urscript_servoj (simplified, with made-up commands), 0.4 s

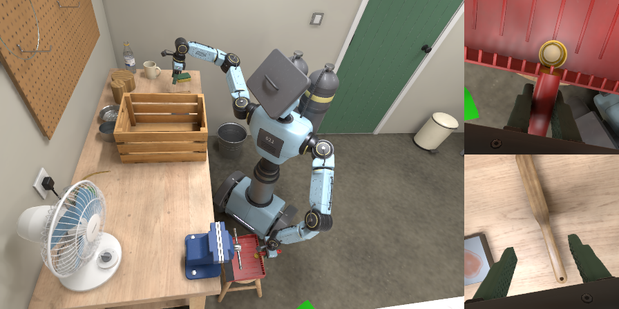R joints 69 136 -56 92 105 -94 5, 71 -707 990, 18 -17 -97, -66 -75 0, 65. L joints 57 31 -134 76 51 -25 39, 315 253 352, 6 -6 -100, -70 -72 0, 22. Torso joints 101. Camera 1022 337 1851, -59 -35 -73, -60 79 11
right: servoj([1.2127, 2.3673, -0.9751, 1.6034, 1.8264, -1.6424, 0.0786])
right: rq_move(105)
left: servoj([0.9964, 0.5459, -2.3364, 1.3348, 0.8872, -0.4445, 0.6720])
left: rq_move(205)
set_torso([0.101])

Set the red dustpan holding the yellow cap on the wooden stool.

right: servoj([1.2151, 2.3675, -0.9789, 1.6054, 1.8254, -1.6402, 0.0788])
left: servoj([0.9812, 0.5496, -2.3213, 1.3245, 0.8745, -0.4379, 0.6687])
left: rq_move(255)
